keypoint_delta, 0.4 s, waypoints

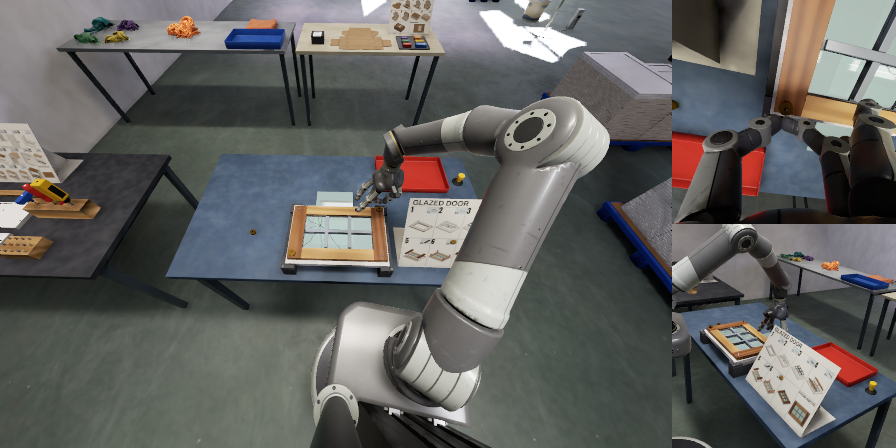R 188 717 579, 0 100 0, -99 0 -12, 0, tips 0 -14 172, 30 103 173, 0 5 173, -30 95 176. Base. Head 11 57. Camera 1681, 0 84 54, 100 0 0

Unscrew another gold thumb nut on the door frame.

R499515500500499500500499499t500508498i500513491m500492496r500515492 B500500500 E500500
